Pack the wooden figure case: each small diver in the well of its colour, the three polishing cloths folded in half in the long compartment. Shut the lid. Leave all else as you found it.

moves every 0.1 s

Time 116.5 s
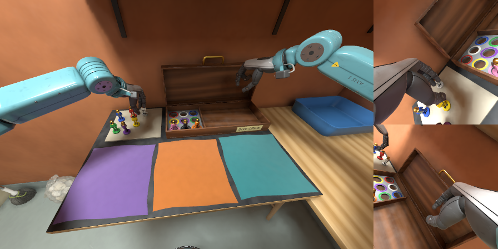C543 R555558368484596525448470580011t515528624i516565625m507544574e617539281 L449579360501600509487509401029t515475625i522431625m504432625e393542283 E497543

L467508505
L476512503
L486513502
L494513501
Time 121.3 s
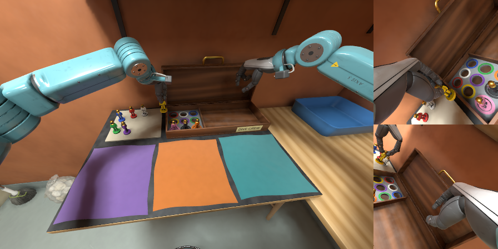C543 R555558368484596525448470580011t515528624i516565625m507544574e617539281 L477570364501600508487508401007t515464624i522442625m504441625e412537294 E497543

L531515502
L525523502e518508506
L515528501e509510503
L507528501
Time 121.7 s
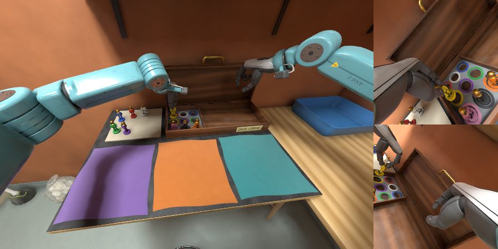C543 R555558368484596525448471580011t515528624i516565625m507544574e617539281 L486580365501600508487508401007t515464624i522442625m504441625e420540297 E497543

L502523500
L500516500
L500508500
hold
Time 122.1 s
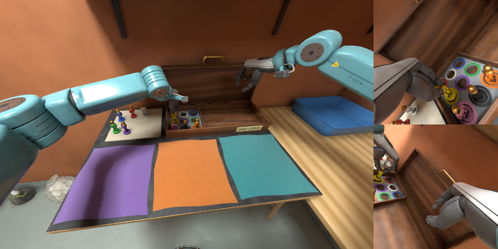C543 R555558368484596525448470580011t515528624i516565625m507544574e617539281 L486586365501600509487509401007t515464624i522442625m504441625e420543297 E497543

L500500500
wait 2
L500500499501500500500
L500501499502500501500
L499502499503500501500
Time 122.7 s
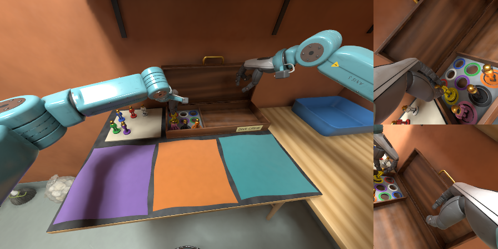C543 R555558368484596525448470580011t515528624i516565625m507544574e617539281 L486586365500599511487511401007t515464624i522442625m504441625e420544297 E497543

L500502499504500501500
L500501499504500502500
L500501499503500502500
L499502499
